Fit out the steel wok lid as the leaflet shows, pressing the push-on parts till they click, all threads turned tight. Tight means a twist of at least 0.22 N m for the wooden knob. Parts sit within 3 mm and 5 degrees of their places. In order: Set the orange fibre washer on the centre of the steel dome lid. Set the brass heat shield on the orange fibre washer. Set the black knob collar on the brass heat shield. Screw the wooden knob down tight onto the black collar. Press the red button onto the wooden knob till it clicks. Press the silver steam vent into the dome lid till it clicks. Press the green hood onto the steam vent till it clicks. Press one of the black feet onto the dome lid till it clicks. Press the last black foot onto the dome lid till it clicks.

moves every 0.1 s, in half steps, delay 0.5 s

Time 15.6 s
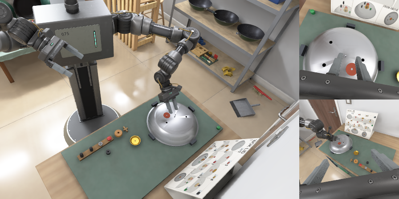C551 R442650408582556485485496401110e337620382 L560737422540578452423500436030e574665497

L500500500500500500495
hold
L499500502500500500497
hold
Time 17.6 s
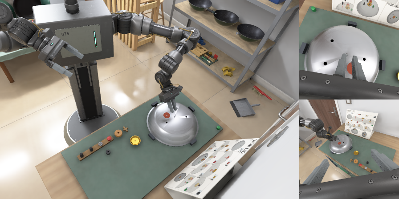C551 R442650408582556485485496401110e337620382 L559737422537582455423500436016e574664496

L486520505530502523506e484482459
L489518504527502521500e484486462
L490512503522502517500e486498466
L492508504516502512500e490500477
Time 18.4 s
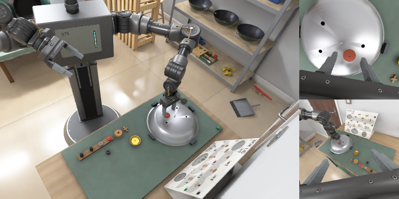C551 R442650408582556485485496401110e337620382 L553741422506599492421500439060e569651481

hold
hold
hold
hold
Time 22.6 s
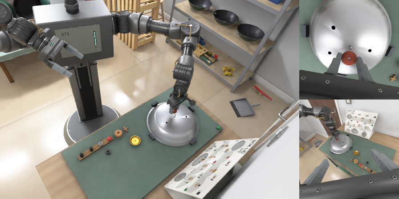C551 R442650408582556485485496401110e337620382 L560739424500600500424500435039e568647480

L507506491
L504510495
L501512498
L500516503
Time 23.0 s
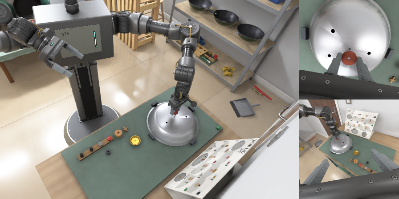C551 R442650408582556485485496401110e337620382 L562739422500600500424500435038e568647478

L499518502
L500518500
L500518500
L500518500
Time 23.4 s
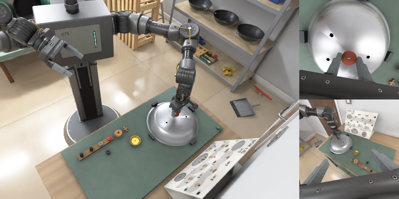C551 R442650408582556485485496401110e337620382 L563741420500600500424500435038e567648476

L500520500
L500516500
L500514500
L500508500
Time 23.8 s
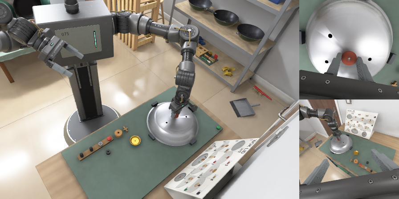C551 R442650408582556485485496401110e337620382 L563745420500600500424500435038e567650476

hold
hold
L500498500500500500510
hold
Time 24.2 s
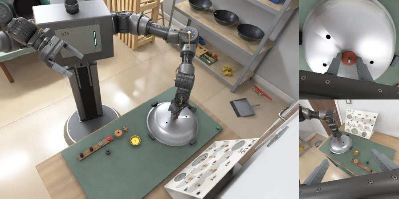C551 R442650408582556485485496401110e337620382 L563748420500600500424500435038e567652475

hold
hold
hold
hold
L499492502
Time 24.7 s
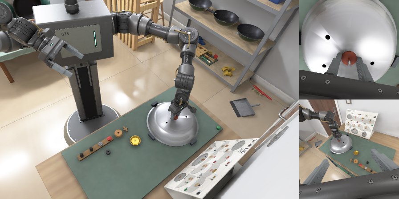C551 R442650408582556485485496401110e337620382 L563749420500600500424500435042e567653475

L497480500500500500503
L492460494497504498500
L483444489492506497509
L467428477485512493500
L449426468480516490506e501456516
L431446459476518489500e492466497
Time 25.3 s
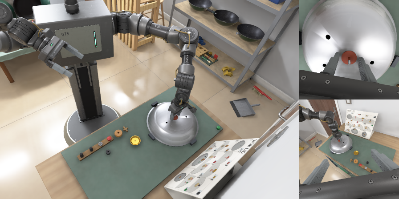C551 R442650408582556485485496401110e337620382 L563748420500600500424500435049e567653475

L415470449476520489506
L407488443476520489500
L406498442476518489504
L406510445476518489500
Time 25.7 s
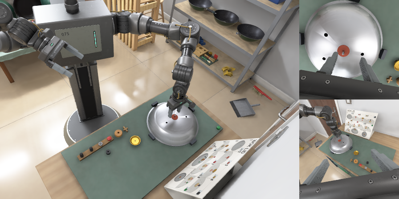C551 R442650408582556485485496401110e337620382 L558736417503600492420498440063e567647478

L408520446476520489504e467514441
L411534448473522489500e464526439
L417544451473520489500e464540442
L423560455476520489500
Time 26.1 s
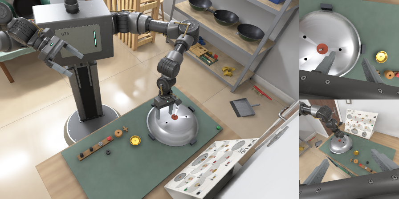C551 R442650408582556485485496401110e337620382 L541730406510596474412496452074e565642474

L434566458476518489500
L446564465479516491500
L458554475482512494503
L472538484486510495500
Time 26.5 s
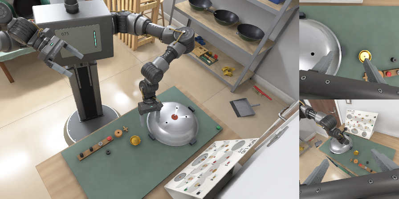C551 R442650408582556485485496401110e337620382 L523735395513589456406496466077e558645462

L483524492491506495500
L494510495
hold
hold
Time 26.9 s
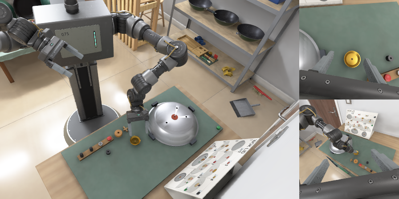C551 R442650408582556485485496401110e337620382 L510748387513580442403499477077e551658452

hold
hold
hold
L501508496500500500496
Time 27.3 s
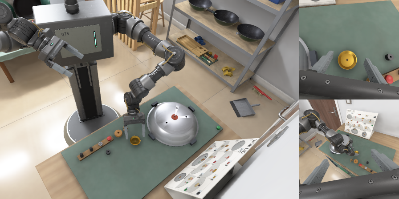C551 R442650408582556485485496401110e337620382 L507752385513577437402500481080e549665450

L502516491
L502528491500500500494
L503534492500500500495
L501530496
L501520498
L500510500
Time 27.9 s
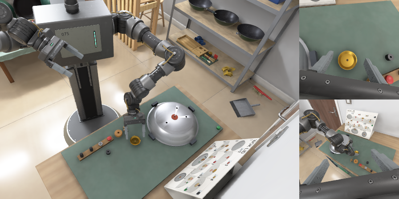C551 R442650408582556485485496401110e337620382 L507752385512577437402500481080e550666450

hold
hold
L500500500500500500494
hold
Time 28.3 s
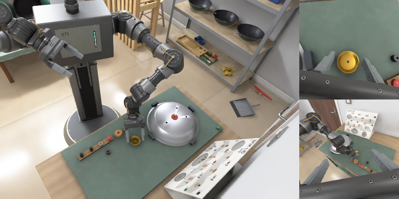C551 R442650408582556485485496401110e337620382 L507759383512577438402500481072e549670450

hold
L499500502500500500494
hold
L500498500500500500494
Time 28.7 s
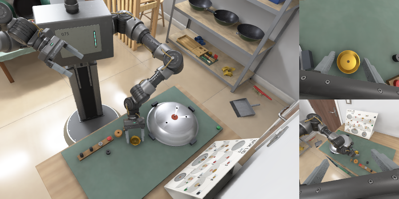C551 R442650408582556485485496401110e337620382 L507760383512577437402500481072e549671450

hold
hold
L500500500500500500494
hold
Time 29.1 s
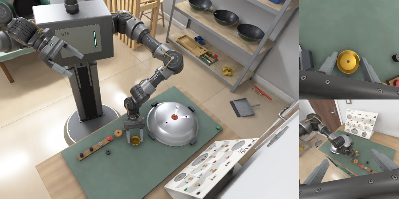C551 R442650408582556485485496401110e337620382 L507760383512577437402500481060e549671450

hold
L500490503
L504480505
L517464514500494500500e511468506
L532450525500488500500e514456511
L546434536500484500500e522444520
L555428543500480500500
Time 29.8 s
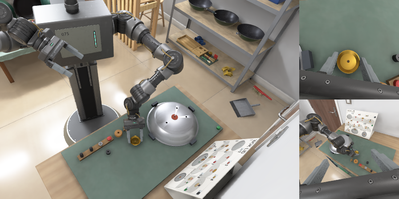C551 R442650408582556485485496401110e337620382 L507760383512577437402500481057e549671450

L565428550500478500500
L571438558501476498500
L579456564501476498500
L586472569501474498500e535468555
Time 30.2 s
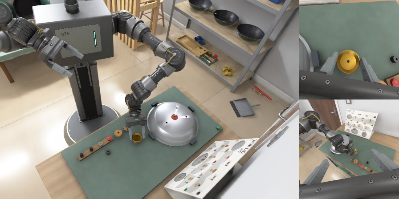C551 R442650408582556485485496401110e337620382 L510753386515577438403500477057e551666452

L589488572502476501500e542482566
L587496570500478500500e544494577
L589504572500478500500e545506583
L586504569500478500500e539506586
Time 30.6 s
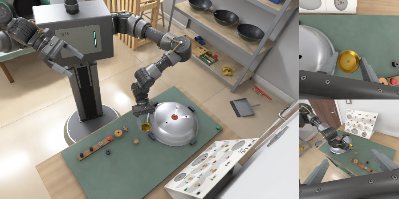C551 R442650408582556485485496401110e337621382 L522739396523577440407500464057e557655459

L573504562501480498500
L561504552501484498500
L541504535500490500500
L527502521500494500500
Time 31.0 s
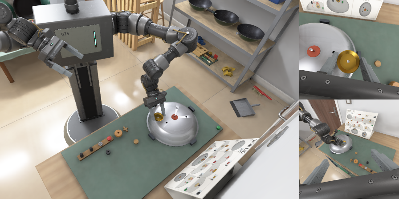C551 R442650408582556485485496401110e337620382 L540736410532577445414500449057e566651473

L513500510
hold
hold
hold
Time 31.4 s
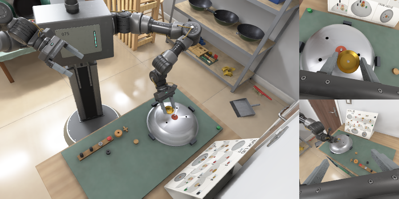C551 R442650408582556485485496401110e337620382 L555736423540577450422500437057e572652489

L500500500
L504500495
L513500487
L520502478
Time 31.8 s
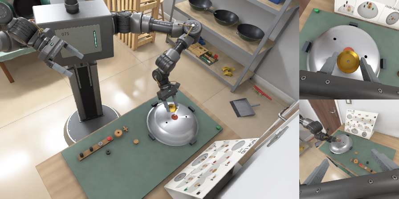C551 R442650408582556485485496401110e337620382 L559737426541577451424500435057e573653493

L522504472
L521506473
L516506479
L510508490
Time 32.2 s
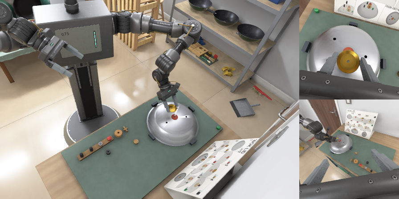C551 R442650408582556485485496401110e337620382 L559737425541577451424500435057e573653493

L502510497
L500512500
L500514500
L500518500
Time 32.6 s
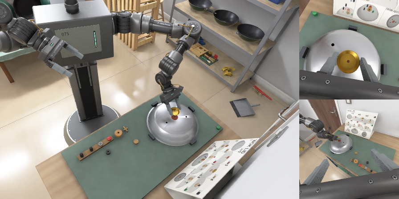C551 R442650408582556485485496401110e337620382 L563738420541577452424500435057e574654494

L500518500e501502493
L500516500e502504494
L500514500
L499516502
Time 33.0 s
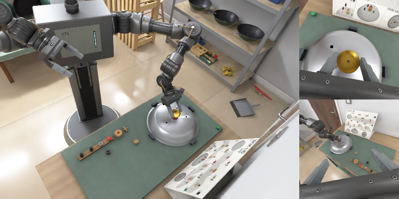C551 R442650408582556485485496401110e337620382 L564740419541577451424500435057e574656494

L499522502
L500514500
hold
L499500502
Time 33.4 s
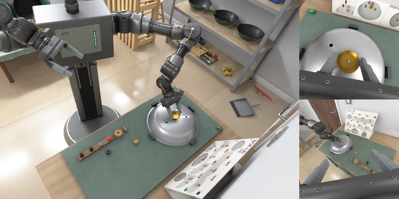C551 R442650408582556485485496401110e337620382 L565743419541577451424500435057e574657493

hold
hold
L500500500500500500510
hold
